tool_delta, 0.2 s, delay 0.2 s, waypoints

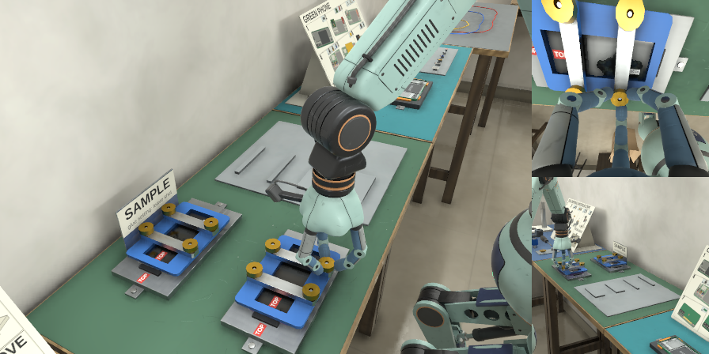R 88 502 500, 1 100 1, 79 -1 61, 21, tips 0 -20 145, 16 10 145, -14 10 145. Base. Camera 554, -1 56 83, 100 2 0

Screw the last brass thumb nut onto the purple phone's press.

R500499499500501439502t500499500i501500500m499501500 B501499500
